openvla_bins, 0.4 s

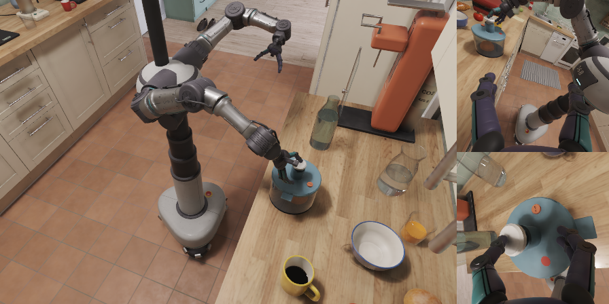R 196 56 868, 64 49 59, -48 86 -19, 59, tips 0 -37 96, 8 34 97, -8 34 97. L 148 -328 1101, -39 86 -32, -91 -41 1, 83, tips 0 50 96, 8 -49 97, -8 -49 97. Camera 838, -1 -68 -73

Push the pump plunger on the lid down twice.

112 95 90 128 128 128 255 128 118 127 128 138 128 128 137 128 128 128 128 128 128 128 255 128 128 128 128 128 128 128 128 128
